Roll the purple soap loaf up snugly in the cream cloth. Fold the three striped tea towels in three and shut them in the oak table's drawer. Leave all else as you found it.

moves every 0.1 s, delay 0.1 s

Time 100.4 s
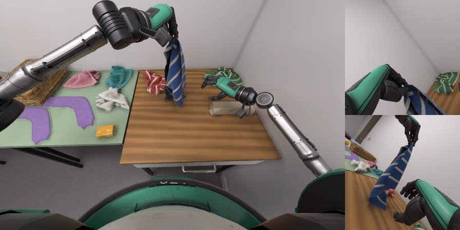C555 R544598351456579543444438555050t515515625i521579625m504579625r487580622l472582609e608584240 L501545362533577554460564434000t518459624i522446627m503451625r487453621l472451610e401547284 E500552

hold
hold
hold
hold
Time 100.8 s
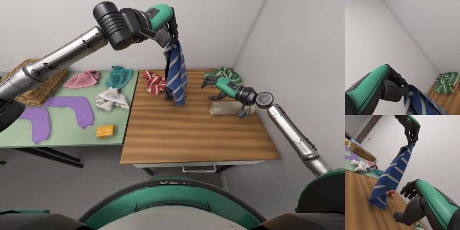C555 R544598351456579543444438555050t515515625i521579625m504579625r487580622l472582609e608584240 L501545362533577555460564434000t518459624i522446627m503451625r487453621l472451610e401547283 E500552

hold
hold
hold
hold
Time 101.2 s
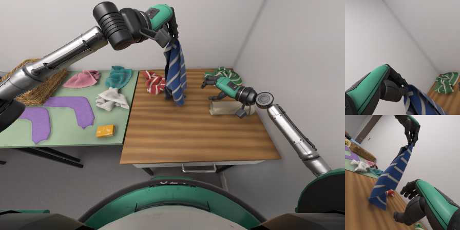C555 R544598351456579543444438555050t515515625i521579625m504579625r487580622l472582609e608584240 L501545362533577555460564435000t518459624i522446627m503451625r487453621l472451610e402547284 E500552

hold
hold
hold
hold
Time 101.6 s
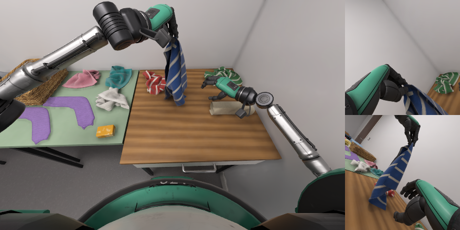C555 R544598351456579543444438555050t515515625i521579625m504579625r487580622l472582609e608584240 L501545362533577555460564435000t518459624i522446627m503451625r487453621l472451610e402547284 E500552

hold
hold
hold
hold
hold
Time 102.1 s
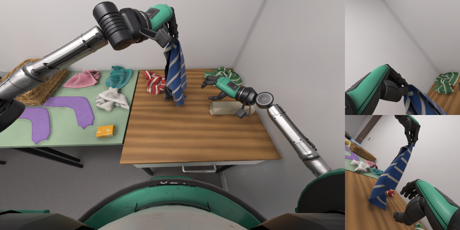C555 R544598351456579543444438555050t515515625i521579625m504579625r487580622l472582609e608584240 L501545362533577555460564435000t518459624i522446627m503451625r487453621l472451610e402547284 E500552

hold
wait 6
L500500502 B498500500
L500500504 B496500500
L500499506 B493500500
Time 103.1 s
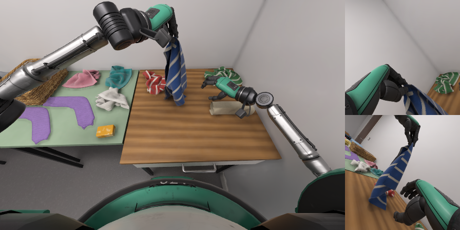C555 R544599351456579543444438555050t515515625i521579625m504579625r487580622l472582609e608584240 L501545363533577555460564434000t518459624i522446627m503451625r487453621l472451610e402547283 E500552

L500498507 B492500500
L500499509 B490500500
L500500511 B488500500
L500500514 B486500500
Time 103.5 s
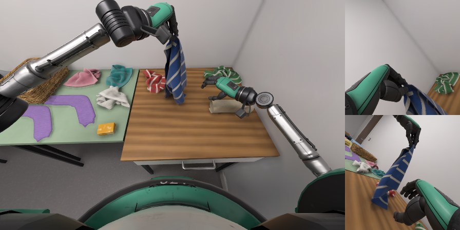C555 R544598351456579543444438555050t515515625i521579625m504579625r487580622l472582609e608584241 L501545366533577555460564434000t518459624i522446627m503451625r487453621l472451610e403547285 E500552

L500499514e504495504 B485500500
L500498514 B484500500
L500498515 B483500500
L500500516 B483500500
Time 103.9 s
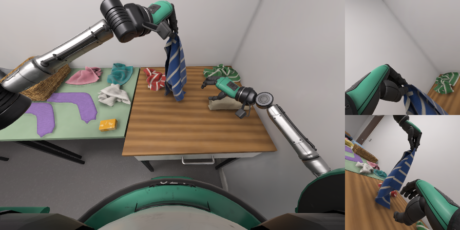C555 R544599351456579543444438555050t515515625i521579625m504579625r487580622l472582609e608584241 L500545373533577555460564435000t518459624i522446627m503451625r487453621l472451610e405546287 E500552

L500500516 B484500500
L500500516 B484500500
L500500515 B485500500
L500499514 B485500500
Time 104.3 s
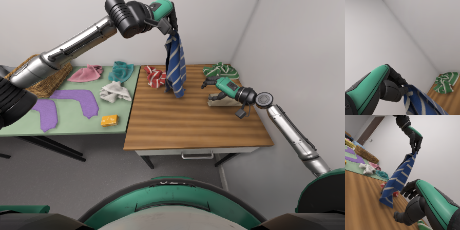C555 R544599351456579543444438555050t515515625i521579625m504579625r487580622l472582609e608584241 L500545379533577555460564434000t518459624i522446627m503451625r487453621l472451610e407545289 E500552

L499499512 B487500500
L500500511 B488500500
L500499509 B491500500
L500500508 B493500500
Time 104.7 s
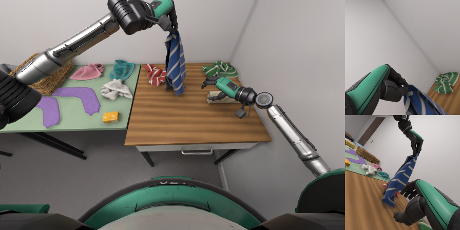C555 R544599351456579543444438555050t515515625i521579625m504579625r487580622l472582609e608584241 L500545384533577555460564435000t518459624i522446627m503451625r487453621l472451610e410544291 E500552

L500500505 B495500500
L500500503
L500499501
hold
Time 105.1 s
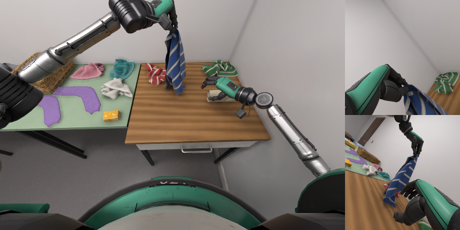C555 R544599351456579543444438555050t515515625i521579625m504579625r487580622l472582609e608584240 L500545386533577555460564435000t518459624i522446627m503451625r487453621l472451610e411544291 E500552

hold
L500500500
hold
hold
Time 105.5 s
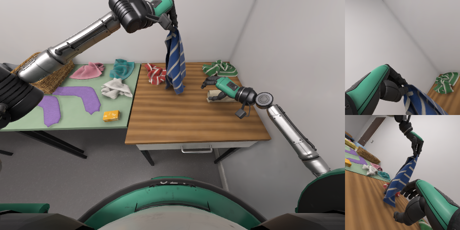C555 R544599351456579543444438555050t515515625i521579625m504579625r487580622l472582609e608584240 L500545386533577555460564435000t518459624i522446627m503451625r487453621l472451610e411544291 E500552

hold
R500498500498502501500t500501500i500499500r500497500l500497500 L500496500499499499500
R500496500496505503500t500506499i500497500m500498500 L501493499498497499500
R500493500493508505500t500502500i500498500 L502488498497495498500
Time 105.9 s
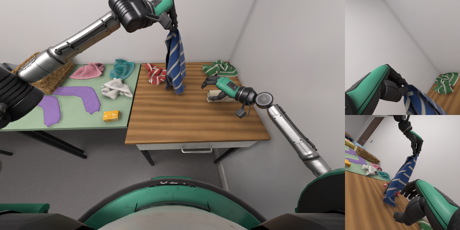C555 R544598351456579543445439557049t515515625i521579625m504579625r487579622l472580609e608584240 L500544386533577555461564434000t518459624i522446627m503451625r487453621l472451610e411544291 E500552

R500492500491510506500t500505500i500497500 L503485497496494498500
R500491500490511507500t500511498i500493499m500496499 L502484498495493498500
R500491500489511507500t500499500i500499500m500499500 L502484498495493498500
R500491500489511507500 L502484499495493497500
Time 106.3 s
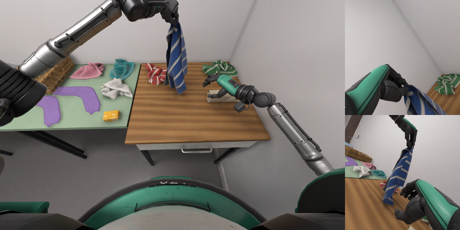C555 R544595351455580539460443572036t515524624i521574625m504576625r487577622l472579609e609583240 L501539385531579553469561427000t518459624i522446627m503451625r487453621l472451610e414542293 E500552

R500490500490512506500 L502484499495493497500
R499490500490512507500 L503484498495493497500
R500490500489512507500 L503484497495493498500
R500491500489511507500 L503484498495493498500
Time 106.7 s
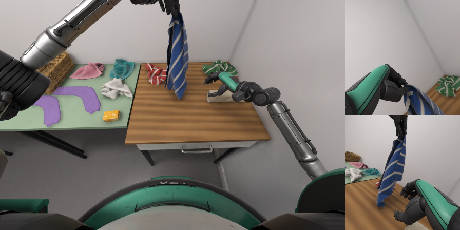C555 R544591351453582534478452585043t515518624i521576625m504576625r487577622l472579609e605587240 L502532385529582550480556420000t518459624i522446627m503451625r487453621l472451610e417539295 E500552

R501491500490511507500 L502485499495492497500
R501492501493511509500 L502489498496491495500
R500493501495510512500 L501493498498489494500
R499495501497509514500 L502495497498488493500
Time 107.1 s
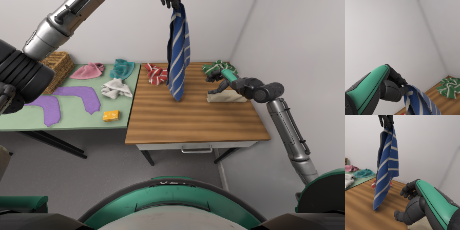C555 R544588351449580531497462592044t515517624i521576625m504576625r487577622l472579609e599591241 L503527384528583548492552415000t518459624i522446627m503451625r487453621l472451610e422536298 E500552

R500495502498508514500 L502496498498488492500e508498503
R500496502498508514500 L502497498499488492500
R500495502498509514500 L501497498499487493500
R499495501498509514500 L501497498498487493500
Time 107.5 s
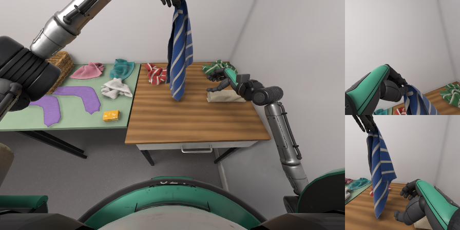C555 R543586352438570535516467593044t515517624i521576625m504576625r487577622l472579609e592595238 L503526383528581552513550414000t518459624i522446627m503451625r487453621l472451610e425535299 E500552

R499495501498509514500 L501497498498488492500
R500495501498509514500 L501497498498488492500
R499495501498509514500 L502498498498488492500
R499496501498509514500 L502497498498488493500
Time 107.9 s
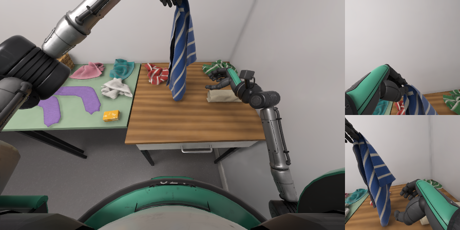C555 R543583353430558542534475591044t515517624i521576625m504576625r487577622l472579609e583599235 L504525383528579554533545417000t518459624i522446627m503451625r487453621l472451610e430536300 E500552

R499496501498509514500 L502497498498488493500
R499495501498508514500e481504495 L502496498499487492500
R499495501498508514500e489502495 L501497498499487492500
R499495501498509514500e492501495 L501497498498488493500
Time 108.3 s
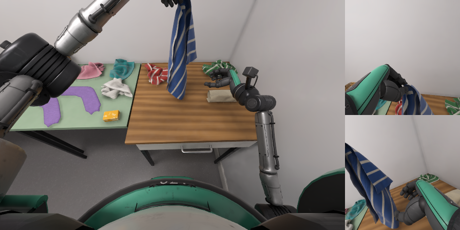C555 R542581353425545549548486586044t515517624i521576625m504576625r487577622l472579609e574602233 L505524382527577558552539424000t518459624i522446627m503451625r487453621l472451610e436535302 E500552

R499496501498509514500e491502495 L502497497498488493500
R498496501499507512500e491502497 L502497498499490494500
R498498501499505508500e494501498 L501498498499493496500
R499498500499503504500 L500499500499496498500
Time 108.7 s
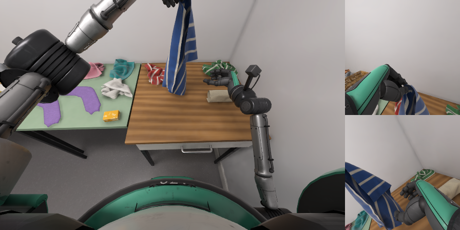C555 R541579354424532557559498580044t515517624i521576625m504576625r487577622l472579609e570603231 L505523381525576560566532432000t518459624i522446627m503451625r487453621l472451610e442534302 E500552

L500499500t503462478
hold
hold
hold
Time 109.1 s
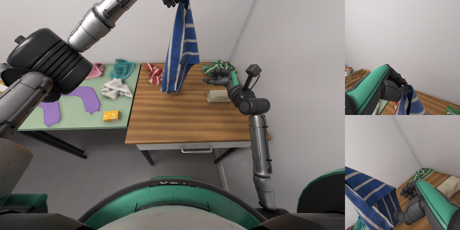C555 R541579354425531558561500579044t515517624i521576625m504576625r487577622l472579609e569603231 L505522381524576560568531434000t518459624i522446627m503451625r487453621l472451610e443533303 E500552

hold
hold
hold
hold
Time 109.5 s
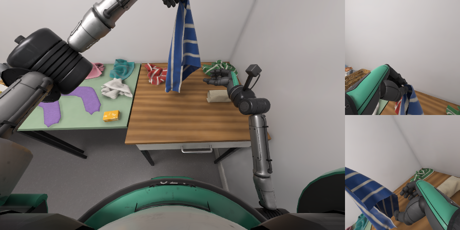C555 R541579354425531558561500579044t515517624i521576625m504576625r487577622l472579609e569603231 L505523381524576560568531434000t518459624i522446627m503450625r487453621l472451610e443533303 E500552

hold
hold
hold
hold
